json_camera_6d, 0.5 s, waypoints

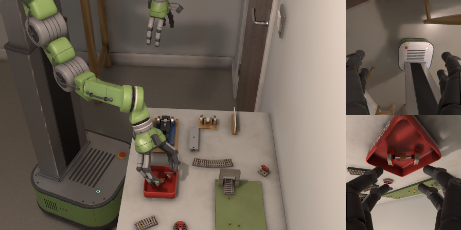R -29 179 1408, 37 90 24, 75 -44 50, 68, tips 18 -42 146, 18 42 147, -18 35 146, -18 -35 146. L -49 -325 1823, -1 74 67, -38 62 -69, 126, tips 18 74 147, 18 -74 147, -18 -74 147, -18 74 147. Base. Camera 1148, 1 -74 -67
{"right": {"position": [-0.029, 0.179, 1.408], "rotation": [-0.551, 0.008, 0.834, 0.748, -0.438, 0.499], "gripper": 0.068, "thumb": [0.018, -0.042, 0.146], "index": [0.018, 0.042, 0.147], "middle": [-0.018, 0.035, 0.146], "ring": [-0.018, -0.035, 0.146]}, "left": {"position": [-0.049, -0.325, 1.823], "rotation": [0.926, 0.260, -0.275, -0.378, 0.622, -0.685], "gripper": 0.126, "thumb": [0.018, 0.074, 0.147], "index": [0.018, -0.074, 0.147], "middle": [-0.018, -0.074, 0.147], "ring": [-0.018, 0.074, 0.147]}, "base": [0.000, 0.000, 0.000]}

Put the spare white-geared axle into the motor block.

{"right": {"position": [0.011, 0.096, 1.440], "rotation": [-0.431, -0.136, 0.892, 0.871, -0.323, 0.371], "gripper": 0.064, "thumb": [0.018, -0.041, 0.146], "index": [0.018, 0.041, 0.147], "middle": [-0.018, 0.038, 0.146], "ring": [-0.018, -0.040, 0.146]}, "left": {"position": [-0.048, -0.326, 1.823], "rotation": [0.926, 0.260, -0.275, -0.378, 0.622, -0.686], "gripper": 0.126, "thumb": [0.018, 0.074, 0.147], "index": [0.018, -0.074, 0.147], "middle": [-0.018, -0.074, 0.147], "ring": [-0.018, 0.074, 0.147]}, "base": [0.000, 0.000, 0.000]}
